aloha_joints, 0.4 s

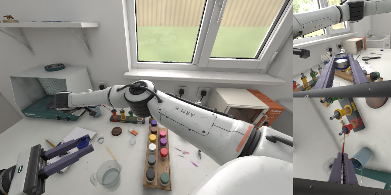R joints 89 -7 -109 40 -128 77 -135, 735 -117 185, 61 -48 -63, 1 80 -60, 5. L joints 34 41 -45 102 -45 48 -80, 430 -11 252, 0 -100 0, -100 0 0, 36. Torso joints 334. Base. Head -35 34. Camera 143 -51 582, 68 -47 -56, -57 -82 0
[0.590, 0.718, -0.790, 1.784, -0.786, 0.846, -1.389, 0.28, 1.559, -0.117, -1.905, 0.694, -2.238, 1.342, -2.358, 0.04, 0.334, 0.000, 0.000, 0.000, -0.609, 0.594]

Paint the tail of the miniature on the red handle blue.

[0.590, 0.718, -0.790, 1.784, -0.787, 0.845, -1.389, 0.00, 1.629, 0.248, -1.816, 1.185, -2.291, 1.279, -1.911, 0.00, 0.334, 0.000, 0.000, 0.000, -0.609, 0.594]
